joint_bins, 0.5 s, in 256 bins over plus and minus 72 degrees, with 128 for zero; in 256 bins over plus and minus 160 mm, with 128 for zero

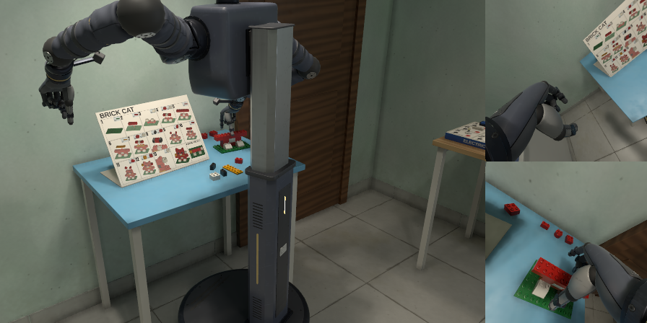R joints -26 56 -15 117 1 -58 78, 356 -391 85, 0 0 -100, 88 -48 1, 71, tips 15 -11 123, 15 106 124, 6 44 74, -10 40 66, -21 39 60. L joints 62 129 -77 131 114 -37 -28, 291 449 373, 0 0 -100, -94 34 0, 31, tips 15 -15 124, 15 -78 125, 6 -43 74, -10 -40 66, -21 -40 59. Torso joints 830. Base. Camera -778 1125 722, 52 -76 -39, -82 -57 -1

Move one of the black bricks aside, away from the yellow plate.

124 112 113 146 103 108 131 93 128 144 129 128 112 129 128 128 128 128 128 128 128 128 128 128 128 128 128 128 128 128 82 128 128 128 128 128 128 128 128 128 128 128 128 128 128 128 128 128 128 128
